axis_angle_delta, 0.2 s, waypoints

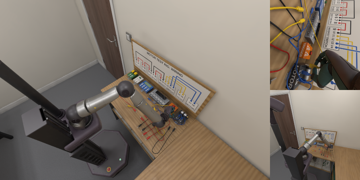R 661 -326 909, 68 -44 -58, 54 84 0, 1, tips 17 35 106, 19 57 108, 6 45 62, -10 43 56, -22 42 51. Base. Camera 174 -523 1862, 33 50 -80, 78 -62 -7

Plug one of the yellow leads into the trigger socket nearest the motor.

position: 4.0 3.5 -0.2; rotation: -0.56 -0.83 0.01 5.5; gripper: 0.0; thumb: 0.1 0.5 -0.3; index: 0.1 -0.6 -0.3; middle: 0.0 0.0 0.1; ring: 0.0 0.0 0.0; little: 0.1 0.0 0.1
base: 0.0 0.0 0.0
